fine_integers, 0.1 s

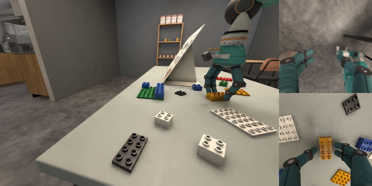R 366 -428 28, 0 0 -100, 95 -31 0, 44, tips 0 -31 146, 12 31 147, -12 31 147. L 331 391 195, 0 0 -100, 0 -100 0, 60, tips 0 39 145, 12 -38 147, -12 -38 147. Base. Camera 171 -39 150, 85 -39 -35, -42 -91 0
36562,-42832,2752,-25390,-18488,61,4446,0,-3091,14582,1152,3057,14687,-1151,3074,14663,33058,39128,19528,31404,15,-3,6042,0,3930,14530,1152,-3823,14658,-1152,-3823,14658,0,0,0

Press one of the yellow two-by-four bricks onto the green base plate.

36545,-42804,2437,-25356,-18465,-67,3611,0,-2691,14482,1152,2757,14587,-1151,2873,14563,33025,39125,19547,31403,16,-3,6041,0,3914,14541,1152,-3890,14654,-1151,-3891,14653,6,5,3
